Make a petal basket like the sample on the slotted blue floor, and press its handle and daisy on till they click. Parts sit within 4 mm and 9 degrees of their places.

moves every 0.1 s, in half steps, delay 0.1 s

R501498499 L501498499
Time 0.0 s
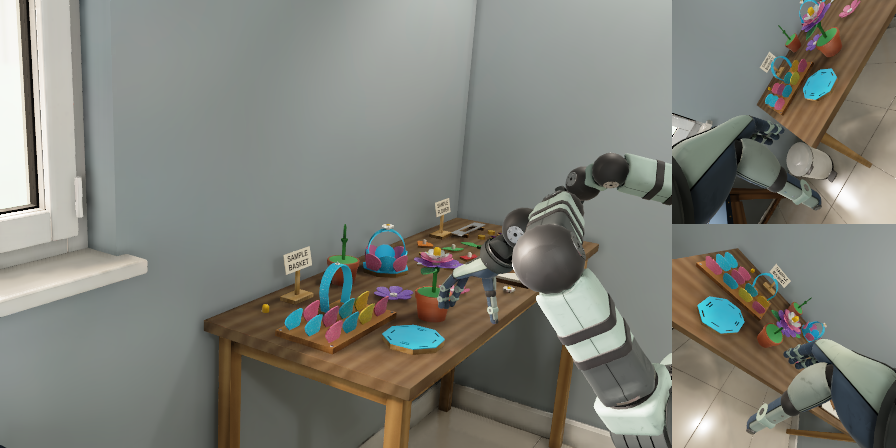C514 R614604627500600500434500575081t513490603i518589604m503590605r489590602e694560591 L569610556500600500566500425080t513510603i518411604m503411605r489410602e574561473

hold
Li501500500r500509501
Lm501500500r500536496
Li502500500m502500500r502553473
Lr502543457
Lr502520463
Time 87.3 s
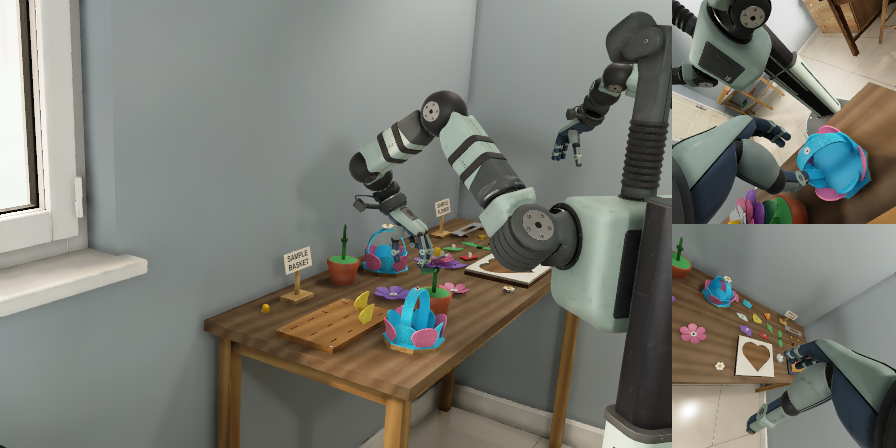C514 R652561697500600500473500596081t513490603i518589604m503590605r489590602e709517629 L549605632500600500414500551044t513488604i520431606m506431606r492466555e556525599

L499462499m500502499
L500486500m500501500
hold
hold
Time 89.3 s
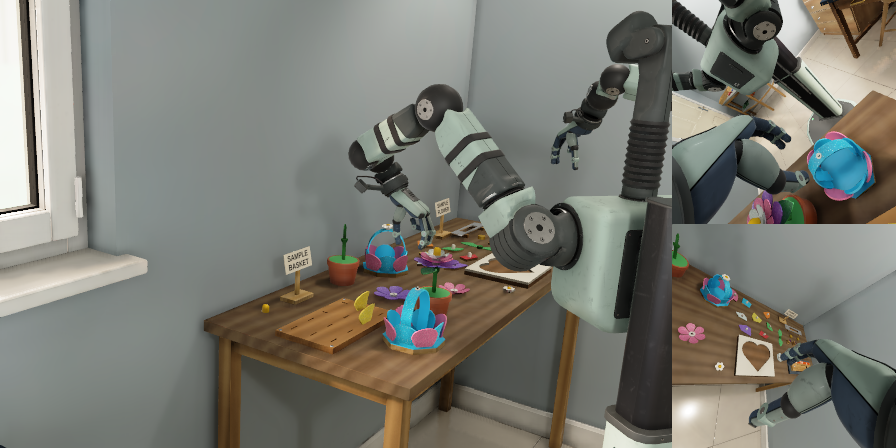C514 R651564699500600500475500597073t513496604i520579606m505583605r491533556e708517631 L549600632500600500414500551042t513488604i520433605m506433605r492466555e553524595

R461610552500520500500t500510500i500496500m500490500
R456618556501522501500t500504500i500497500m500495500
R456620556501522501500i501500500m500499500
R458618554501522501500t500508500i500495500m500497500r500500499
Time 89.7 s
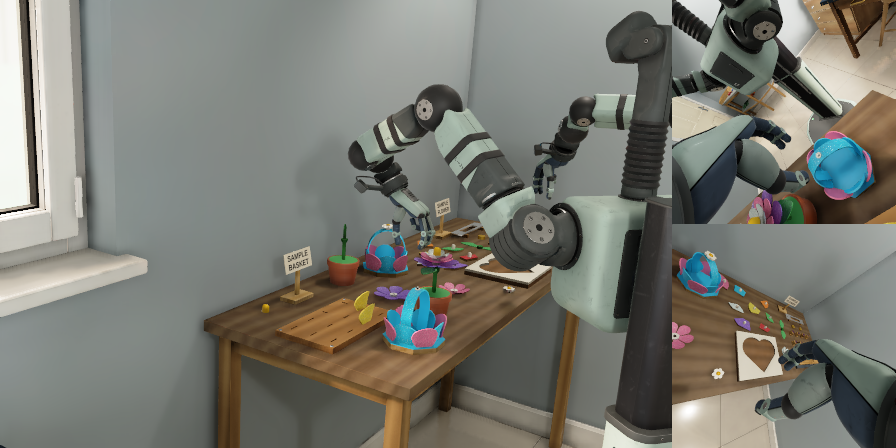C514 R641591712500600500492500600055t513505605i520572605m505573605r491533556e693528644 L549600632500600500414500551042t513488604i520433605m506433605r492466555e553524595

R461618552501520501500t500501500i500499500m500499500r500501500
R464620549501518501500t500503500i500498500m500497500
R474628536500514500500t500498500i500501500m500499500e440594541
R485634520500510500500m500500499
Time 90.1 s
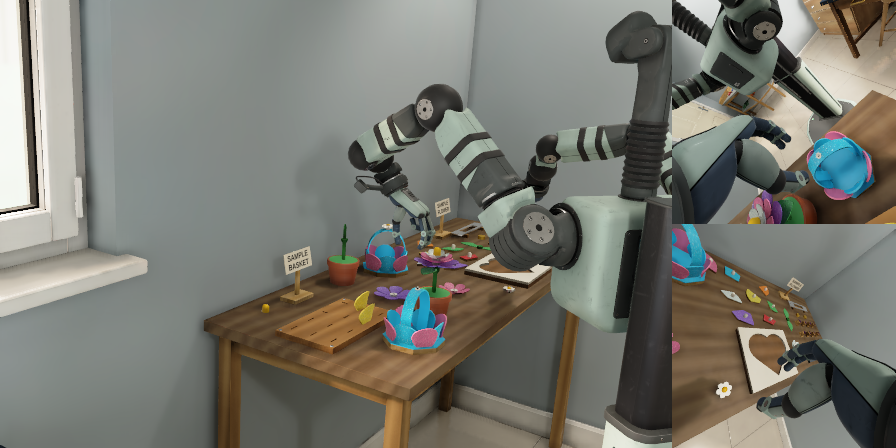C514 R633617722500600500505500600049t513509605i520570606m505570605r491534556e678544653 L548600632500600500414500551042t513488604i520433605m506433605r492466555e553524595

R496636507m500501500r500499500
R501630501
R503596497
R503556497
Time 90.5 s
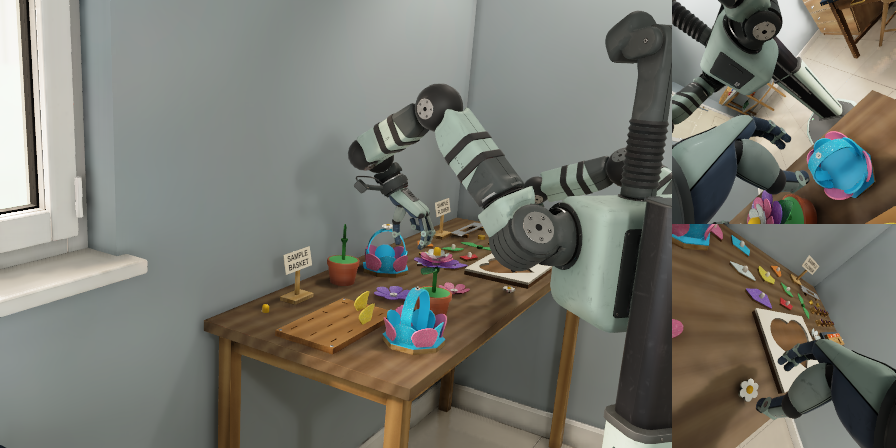C514 R632642723501600499507500600051t513508605i520571606m505571605r491534556e674557657 L549600632500600500414500551042t513488604i520433605m506433605r492466555e553523595

R503524497
hold
hold
hold
hold
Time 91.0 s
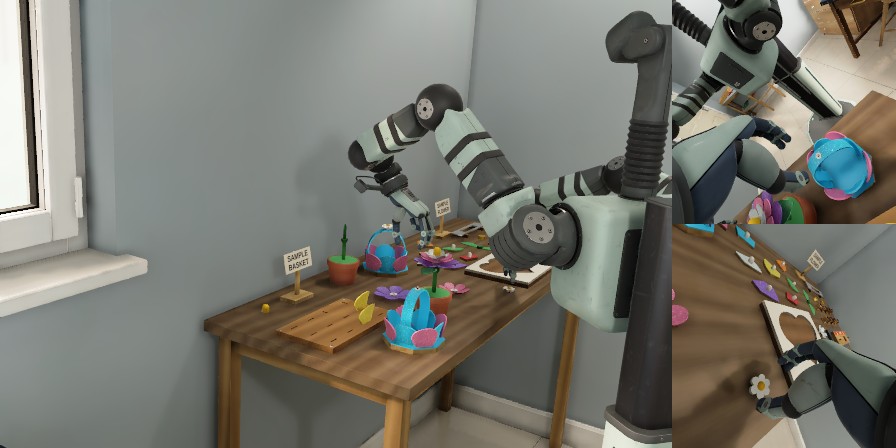C514 R632647723500600500507500600051t513508605i520571606m505572605r491533556e673562658 L549600632500600500414500551042t513488604i520433605m506433605r492466555e553523595

hold
R504496499
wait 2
R503498497
hold
Rt500501500i500499500m500498500
R501504496t500504500i500495500m500495500
R500510494m500495500
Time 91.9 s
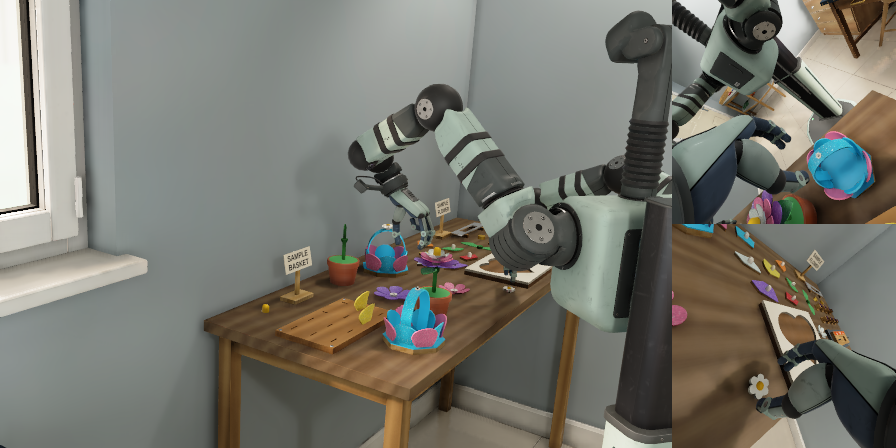C514 R633646723500600500507500600051t513508605i520571606m505571605r491533556e673562658 L549600632500600500414500551042t513488604i520433605m506433605r492466555e553524595

R500524494t500504500i500495500m500495500
R503534497t500504500i500495500m500495500
R501534499t500504500i500495500m500495500
R501524499t500504500i500494500m500495500
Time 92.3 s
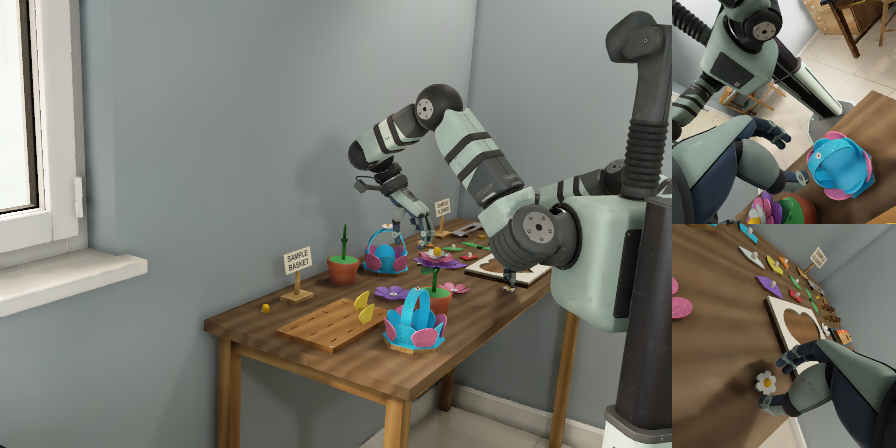C514 R632651723500600500507500600040t513512605i520564606m505565605r491533556e673565659 L549600632500600500414500551042t513488604i520433605m506433605r492466555e553524595

R503512497501500501500t500504500i500494500m500495500
Rt500505500i500494500m500495500
Rt500505500i500494500m500495500
Rt500501500i500498500m500495500
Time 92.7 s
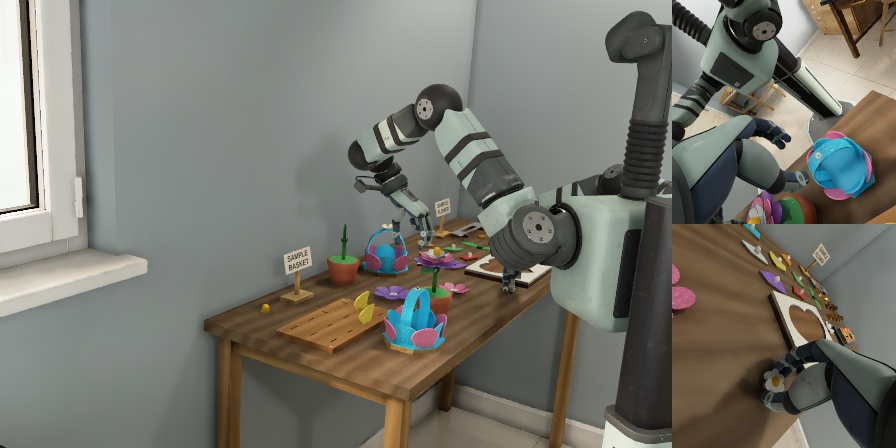C514 R632655723500600500507500600029t513517605i520557606m505558605r491533556e672567659 L548600632500600500414500551042t513488604i520433605m506433605r492466555e553523595

Rt500503499i500498499m500499499
Rt500508499i499496499m500498499r500501499
Rt501513497i499494498m500497498r500500497
R501490499m500496499
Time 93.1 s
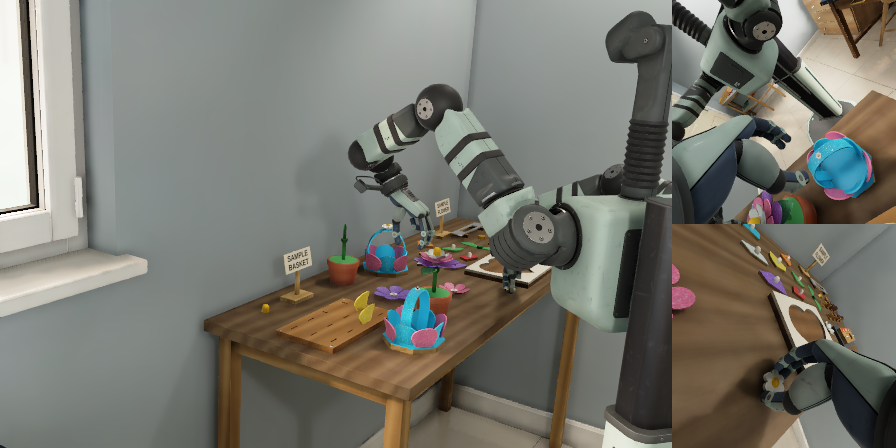C514 R632655723500600500507500600026t513518605i520556606m505557605r491534555e672567659 L549600632500600500414500551042t513488604i520433605m506433605r492466555e553523595

R503476497i499493498m500495498r500500498
R503444497t501511498r500500498
R503410497m500494498r500500498
R503384497
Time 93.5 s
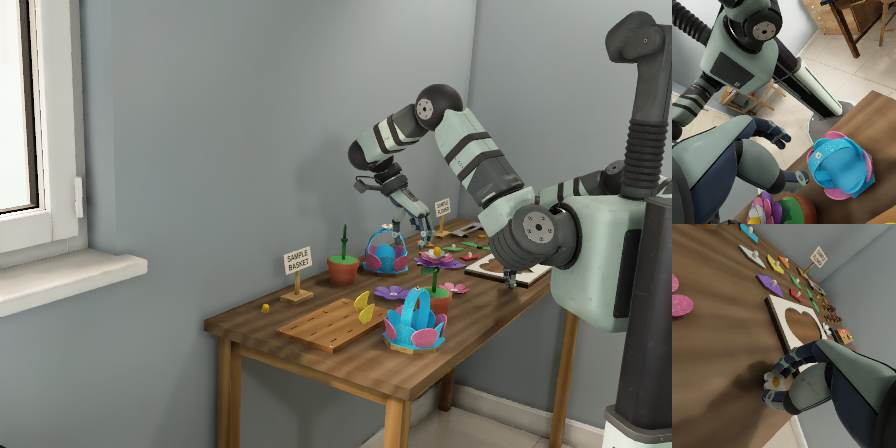C514 R632647723500600501507499600025t513518604i520555605m505557605r491534552e674559658 L549600632500600500414500551042t513488604i520433605m506433605r492466555e553523595

R503372497r500500498e512434483
R501366499e507438479
R503370497m499495499r500501498
R503378497
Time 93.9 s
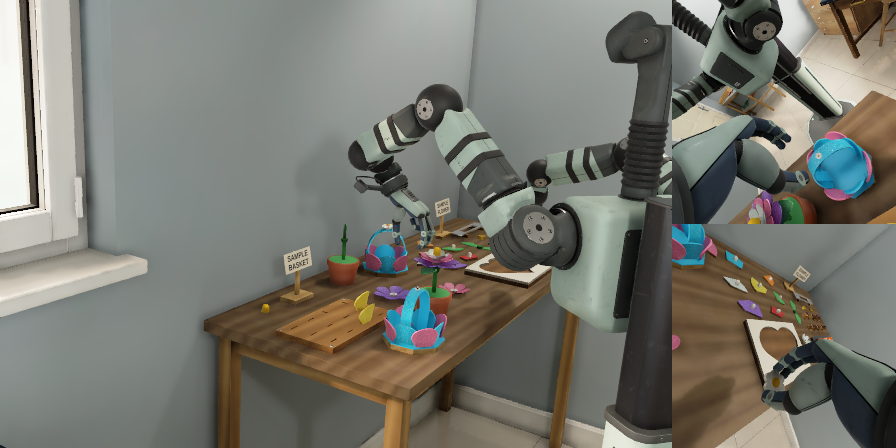C514 R632620723500600501507499600025t513518605i520555605m506556605r491534550e677545653 L549600632500600500414500551042t513488604i520433605m506433605r492466555e553524595

R503396497
R503430497r500501498
R501464499
R503486500
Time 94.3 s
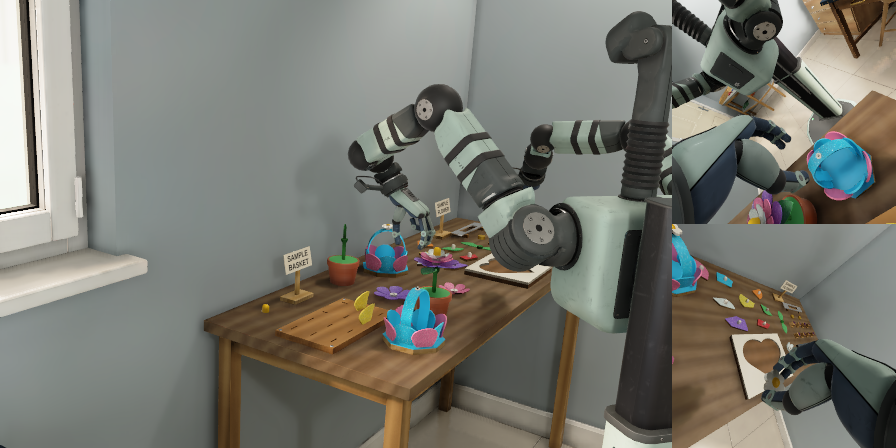C514 R632602723500600501507499600025t513518605i520555605m505556605r491535548e676538649 L549600632500600500414500551042t513488604i520433605m506433605r492466555e553524595

hold
hold
hold
hold
hold
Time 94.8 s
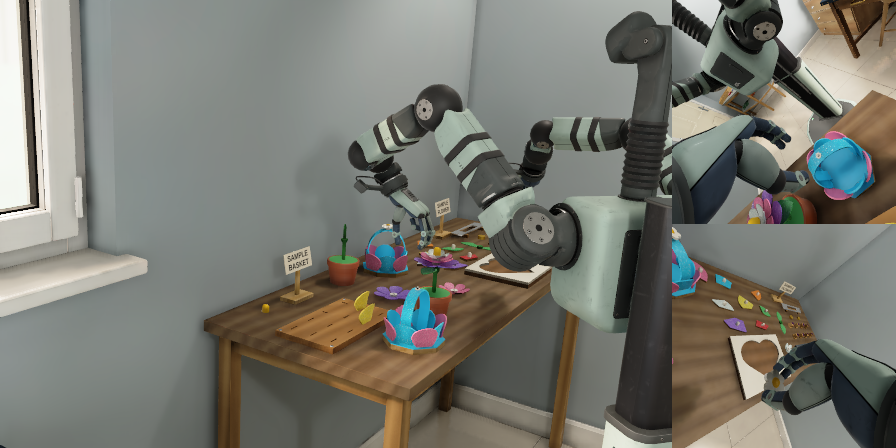C514 R632600723500600500507500600025t513518605i520555605m505556605r491535547e676538649 L549600632500600500414500551042t513488604i520433605m506433605r492466555e553524595

R503500497
hold
hold
R503500497
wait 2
B499502504
B494509515
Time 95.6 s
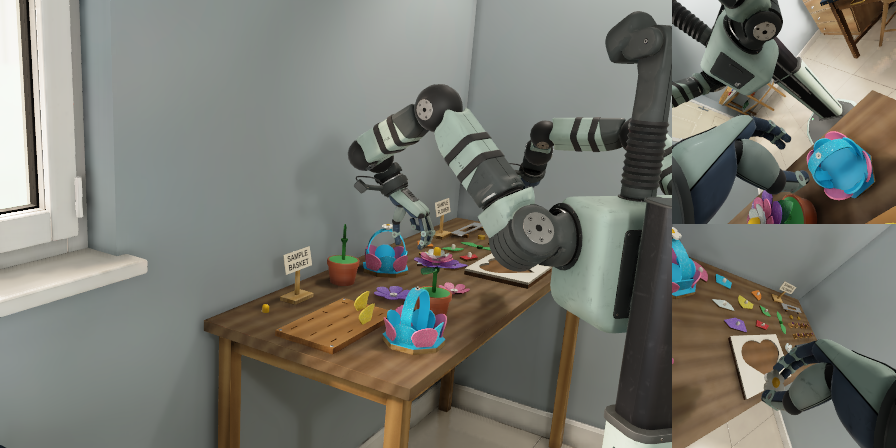C514 R632601723500600500507500600025t513518605i520555605m505556605r491535547e675538649 L548600632500600500414500550042t513488604i520433605m506433605r492466555e553524594

B488518530
R496494490 B481527545
B476534558
B472539567
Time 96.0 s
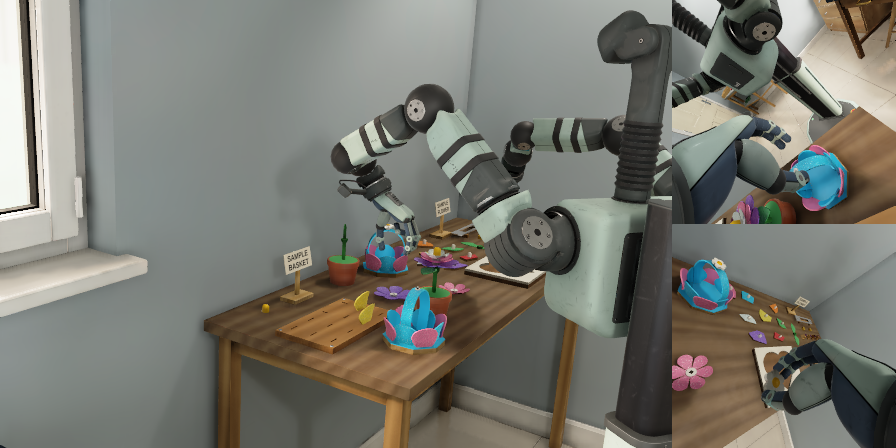C514 R604601710499600500495500600025t513518605i520555605m505556605r491535547e657537642 L533600609500600500408500540042t513488604i520433605m506433605r492466555e542523573

B470542572
B471541571
B472539568
B475534560
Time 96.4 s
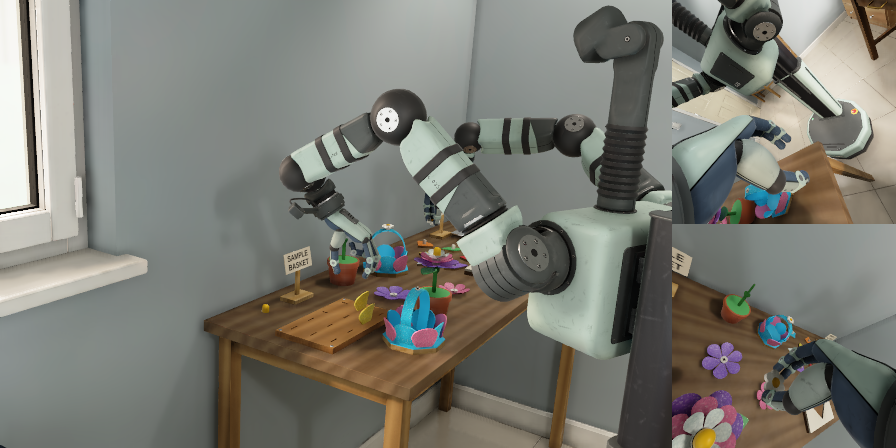C514 R565600683500600500476500597025t513518605i520555605m505556605r491535547e633537629 L513600571500600500402500522042t513488604i520433605m506433605r492466555e530523543

B479529550
B486521535
B493511519
hold
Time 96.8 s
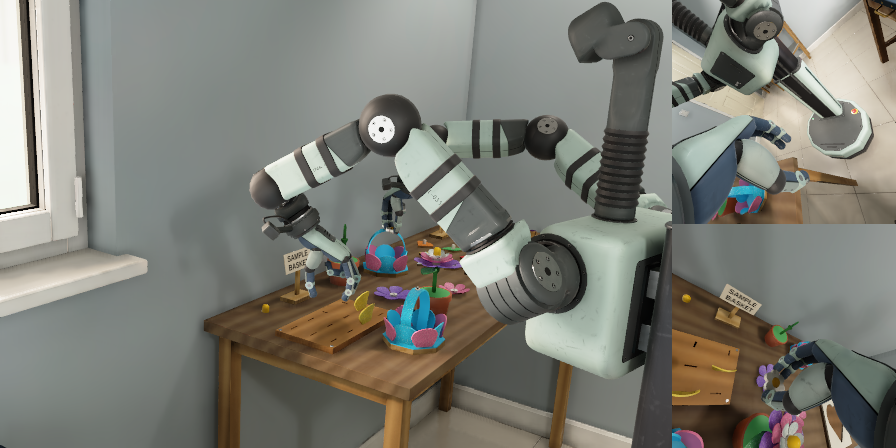C514 R540600660500600501463499593025t513518605i520555605m505556605r491535547e611538613 L504600541500600500400500508042t513488604i520433605m506433605r492466555e524524512

hold
hold
hold
hold
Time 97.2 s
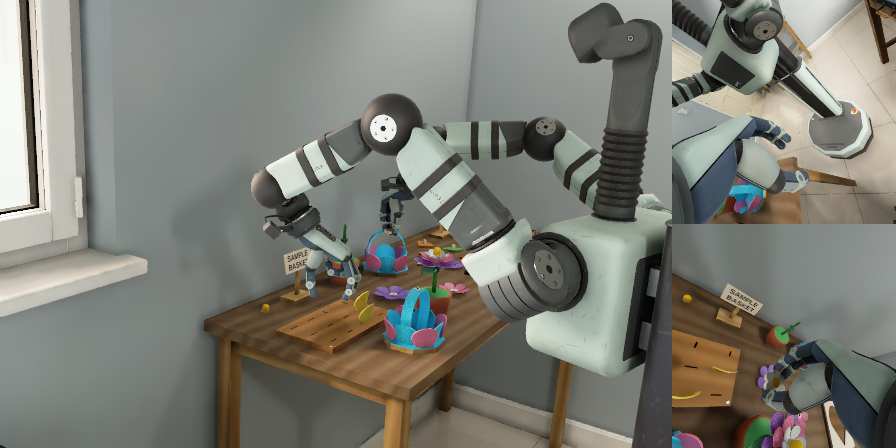C514 R541601662500600500464500593025t513518605i520555605m505556605r491535547e612538613 L504600544500600499400500509042t513488604i520433605m506433605r492466555e524524512

hold
hold
hold
hold
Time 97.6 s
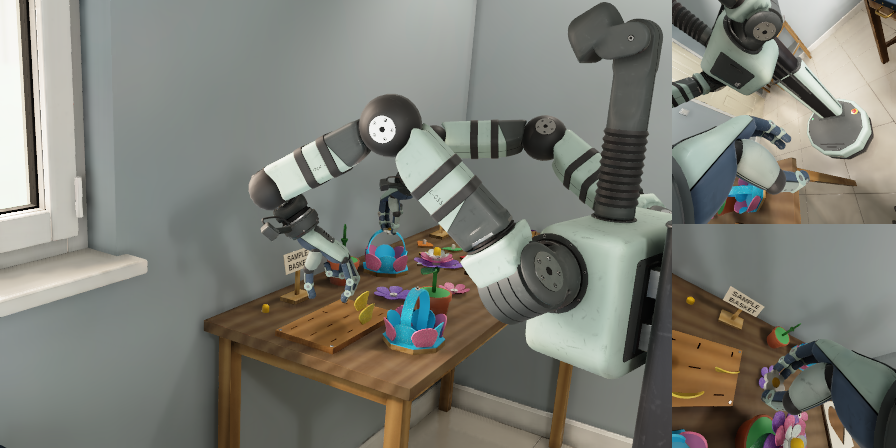C514 R540600661500600500463500593025t513518605i520555605m505556605r491535547e611538613 L504600543500600500400500509042t513488604i520433605m506433605r492466555e524524511

hold
R507498490500496500500
R510498479500490500500
R521498458500480500500
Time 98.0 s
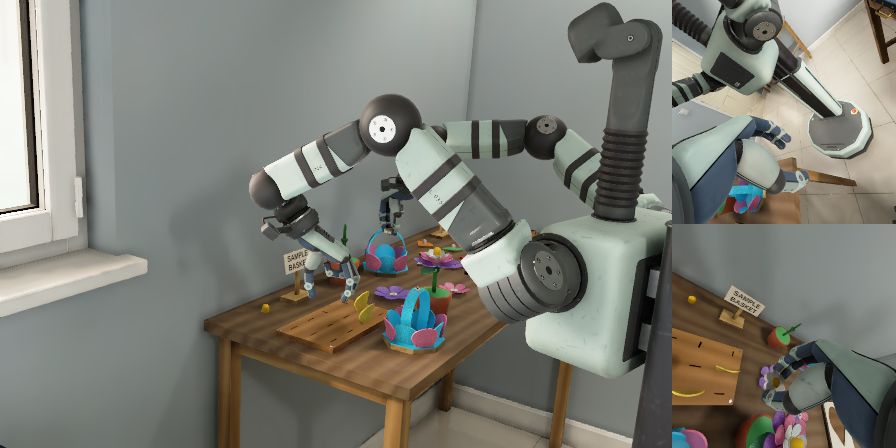C514 R541600659500600500460500592025t513518605i520555605m505556605r491535547e613536614 L504600543500600500400500509042t513488604i520433605m506433605r492466555e524524512

R531498437501468499500
R540498420503460500500
R541498410503456500500
R541500410501456499500
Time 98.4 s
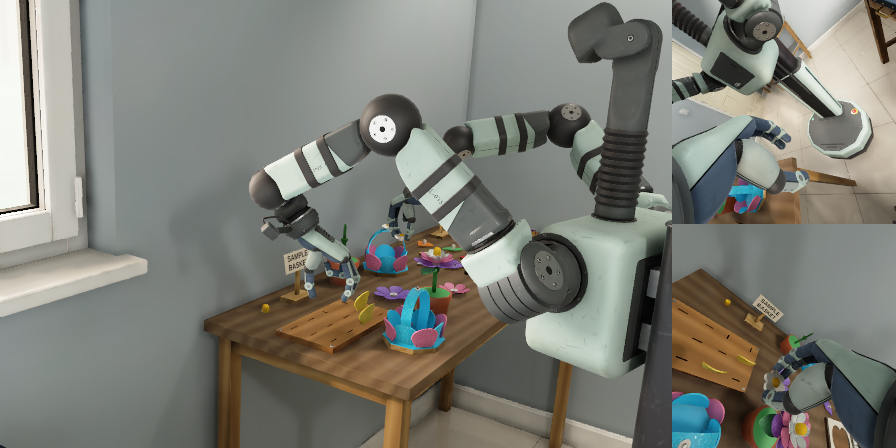C514 R547600646500600502441499580025t513518605i520555605m505556605r491535547e624531616 L504600543500600500400500509042t513488604i520433605m506433605r492466555e524524512

R536506416500458497500
R528536434499466499500
R521562455500478500500e509526527
R513566479500490500500
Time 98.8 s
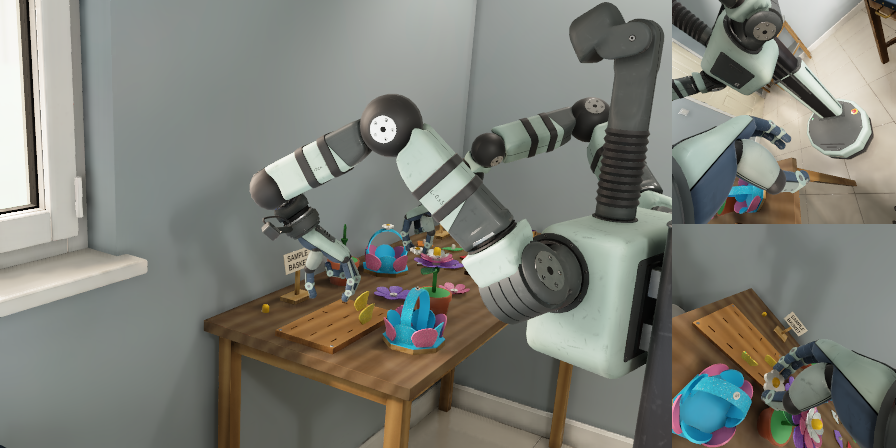C514 R554607629500600502420499560025t513518605i520555605m505556605r491535547e635530620 L504600543500600500400500509042t513488604i520433605m506433605r492466555e524524512

R506552492
R503530497
hold
hold
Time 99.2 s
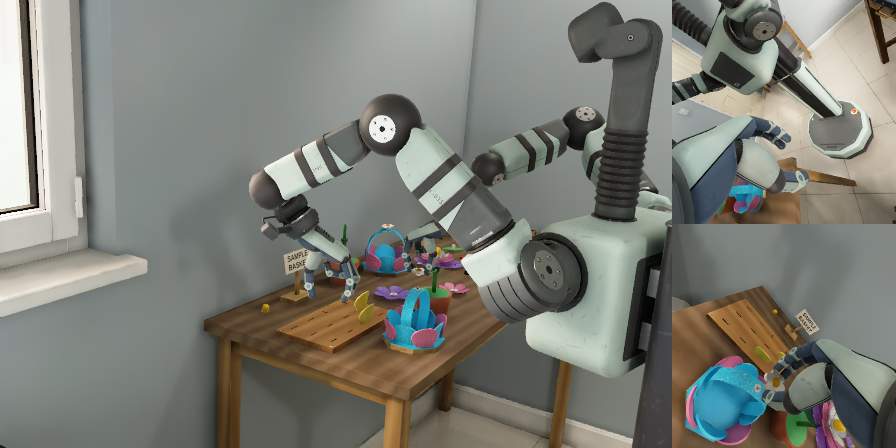C514 R554615628500600502419499559025t513518605i520555605m505556605r491535547e633533622 L504600543500600500400500509042t513488604i520433605m506433605r492466555e524524512

hold
hold
hold
hold
R500498500
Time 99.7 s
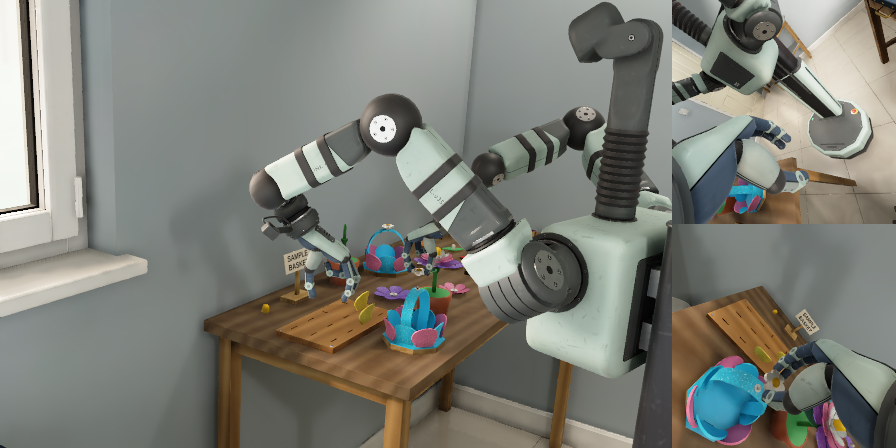C514 R554615628500600502419499559025t513518605i520555605m505556605r491535547e633533622 L504600543500600500400500509042t513488604i520433605m506433605r492466555e524524512

hold
hold
R503500500500498500500t500512498i499495499m501494498r500501500
hold
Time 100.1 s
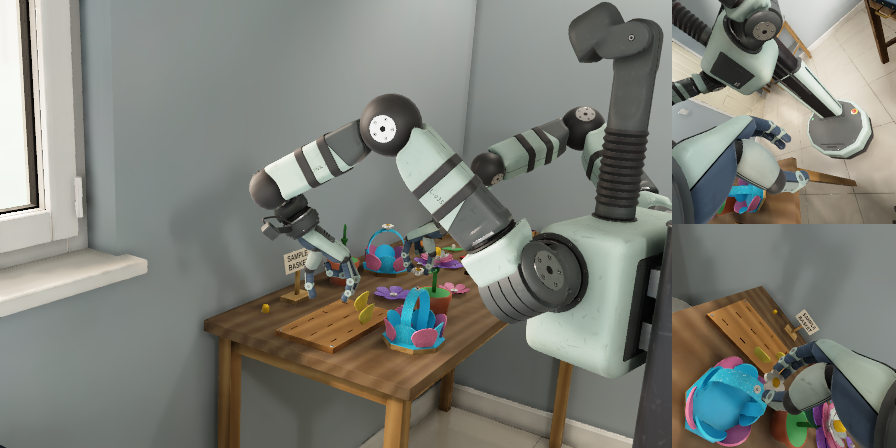C514 R554614628500600502419499559025t513518605i520555605m505556605r491535547e633533622 L504600543500600500400500509042t513488604i520433605m506433605r492466555e524524512

R504512501500498500500
R504534504499492499500
R504540504499492499500
R503528503
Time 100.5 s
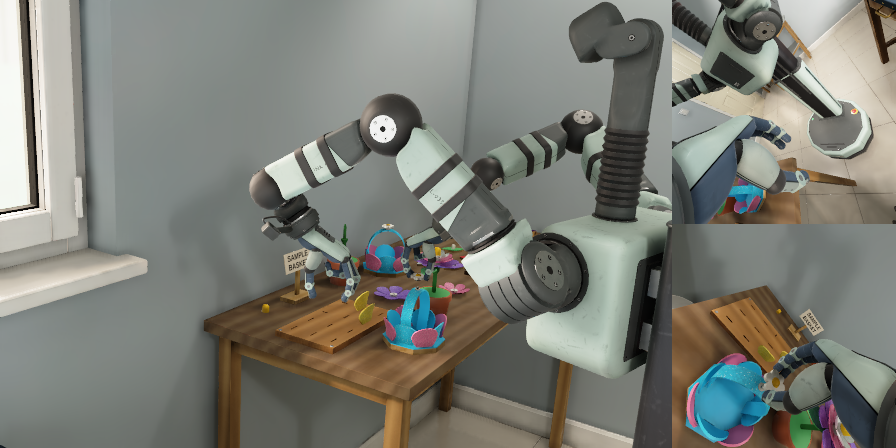C514 R554619629501600502417500556025t512518605i520555606m506556605r491536547e633535624 L504600543500600500400500509042t513488604i520433605m506433605r492466555e524524512

R503514500500498500500
R503508497
R503506497
hold
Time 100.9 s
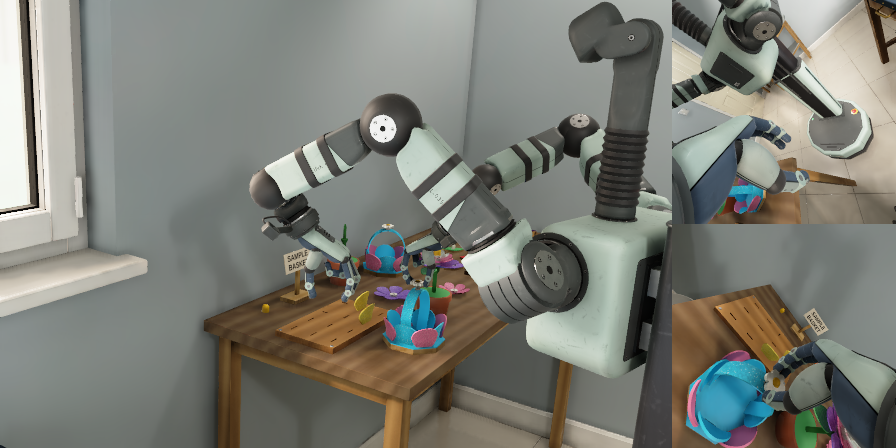C514 R554622629501600502416500555025t512518605i520555605m506556605r491536547e632537625 L504600543500600500400500509042t513488604i520433605m506433605r492466555e524524512

R503506500
Rt502512498
hold
hold
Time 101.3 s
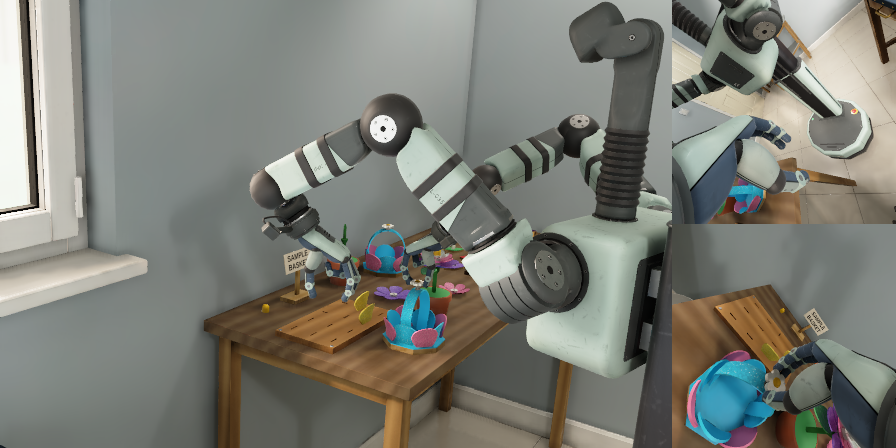C514 R554622629501600502416500555025t512518605i519555605m506556605r491536547e632537625 L504600543500600500400500509042t513488604i520433605m506433605r492466555e524524512

hold
R503506497
hold
hold
Rt503512498i500495499m499494498
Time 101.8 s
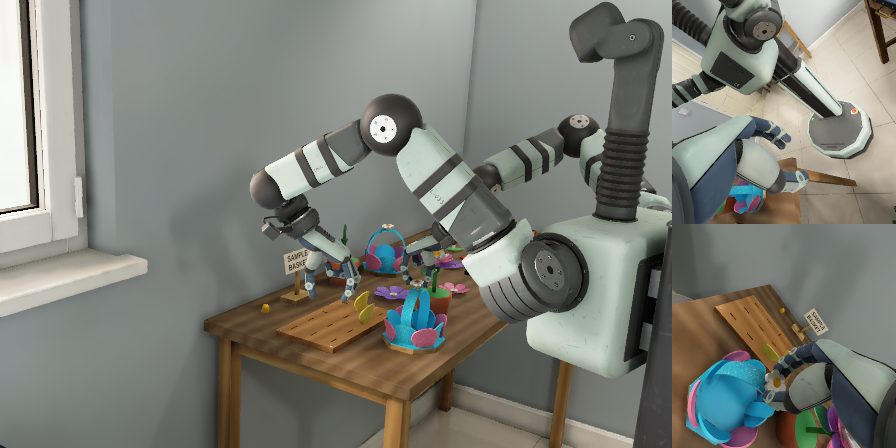C514 R554622629501600502416500555025t512518605i519555605m506556605r491536547e632537625 L504600543500600500400500509042t513488604i520433605m506433605r492466555e524524512

hold
hold
R504494499
R504482499
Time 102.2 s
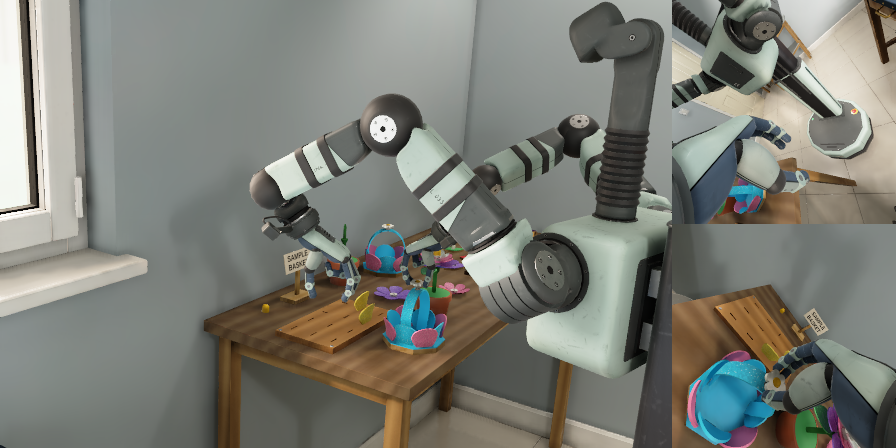C514 R554622629501600502416500555025t513518605i520555606m505556605r491536547e632537625 L504600543500600500400500509042t513488604i520433605m506433605r492466555e524524512

R503474497
R503472497
R503482497
hold
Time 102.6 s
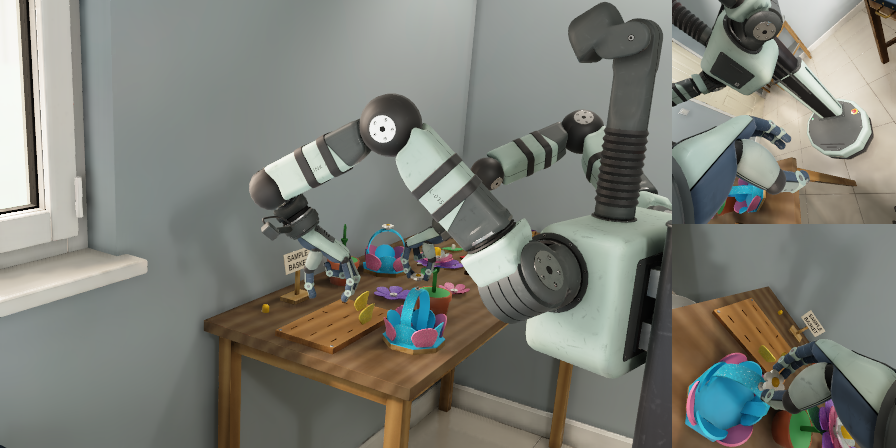C514 R554617629501600502416500555025t514518605i520555606m505556605r491536547e634534624 L504600543500600500400500509042t513488604i520433605m506433605r492466555e524524512

R503498500
hold
R503500500
R503512500497500503500
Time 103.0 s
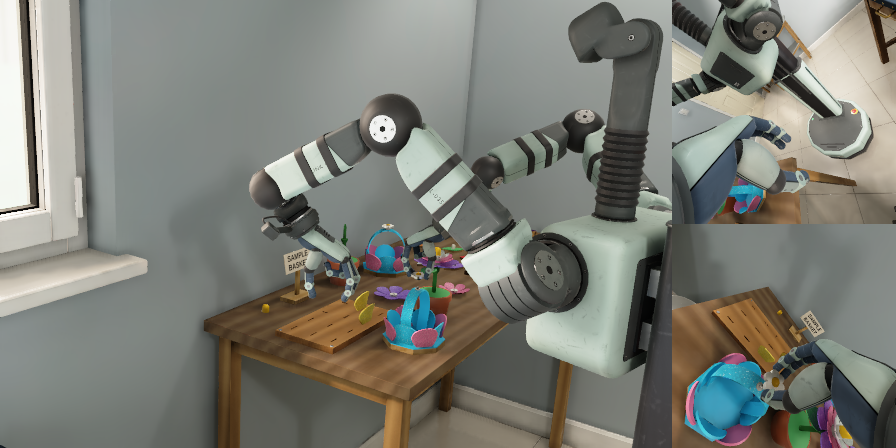C514 R554617629501600502416500555025t514518605i520555606m505556605r491536547e634534624 L504600543500600500400500509042t513488604i520433605m506433605r492466555e524524512

R503524503496498504500
R503524503497498506500
R503514503t500512498m500495498
R503510500
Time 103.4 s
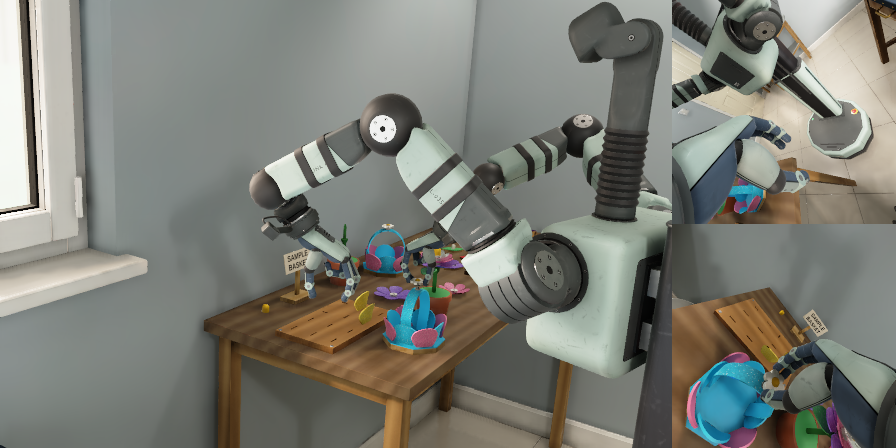C514 R554622630498600499416499554025t514518605i520555606m505556605r491536547e635537626 L504600543500600500400500509042t513488604i520433605m506433605r492466555e524524512

R501508499
hold
hold
R503506500
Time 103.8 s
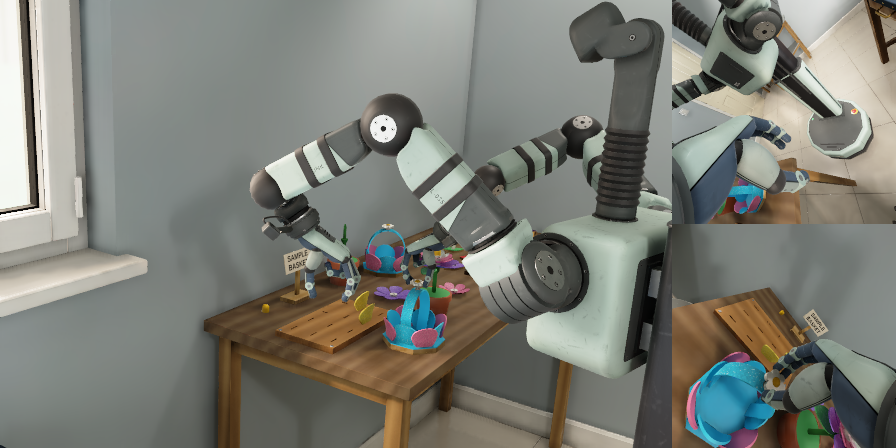C514 R554622630498600500416498554025t513518605i520555606m505556605r491536547e634538626 L504600543500600500400500509042t513488604i520433605m506433605r492466555e524524512

hold
hold
R503506497
hold
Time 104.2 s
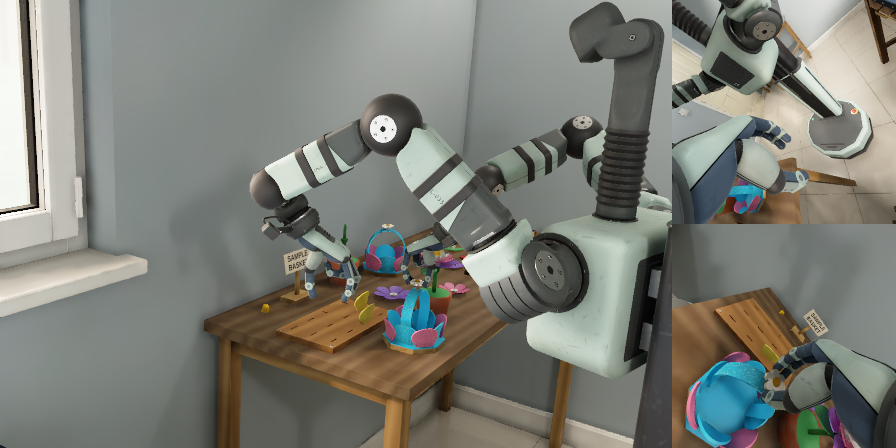C514 R554622630498600500416498554025t513518605i520555606m505556605r491536547e634538626 L504600543500600500400500509042t513488604i520433605m506433605r492466555e524524512

hold
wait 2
R503494497
R504484496
R503476497e506494497
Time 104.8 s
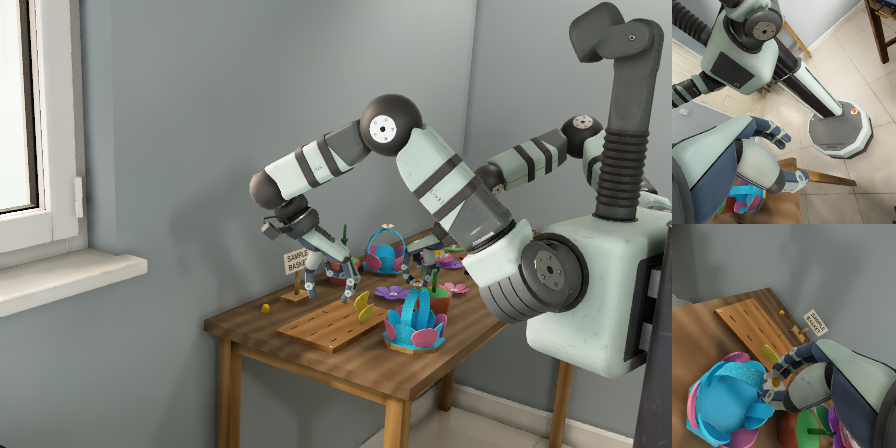C514 R554621629498600499416499554025t513518605i520555606m505556605r491536547e634538626 L504600543500600500400500509042t513488604i520433605m506433605r492466555e524524512

R504472499e507496499
R503480500
hold
hold
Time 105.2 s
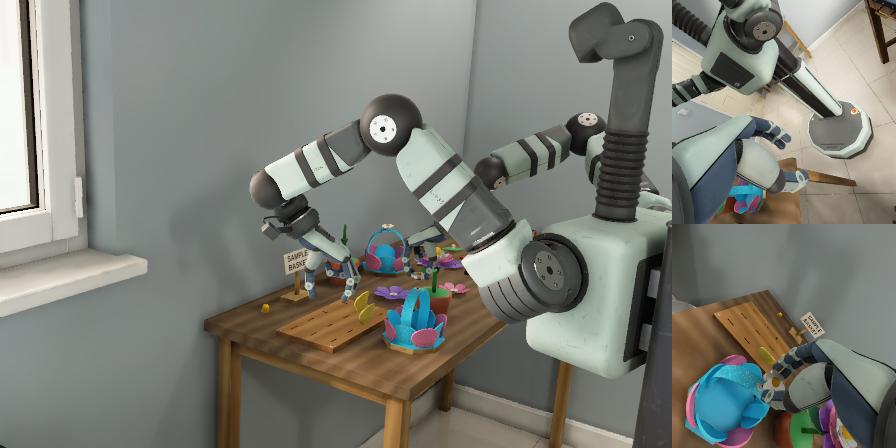C514 R554617629498600499416499554025t513518605i520555606m505556605r491536547e636536626 L504600543500600500400500509042t513488604i520433605m506433605r492466555e524524512

hold
R503514500
R501526501500502503500
R501524501
